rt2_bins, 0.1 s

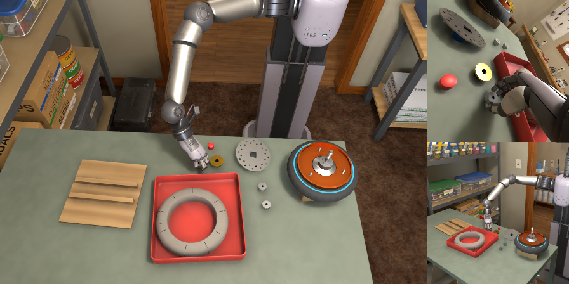R 527 -383 25, 0 0 -100, 74 68 0, 22, tips 13 22 104, 20 57 105, 5 57 105, -8 33 55. Base. Camera 1128 -301 984, -58 -3 -81, -5 100 0

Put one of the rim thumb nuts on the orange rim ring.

0 128 128 128 128 128 128 240 128 128 128 128 128 128 128 128 128 128 128 128 128 128 128
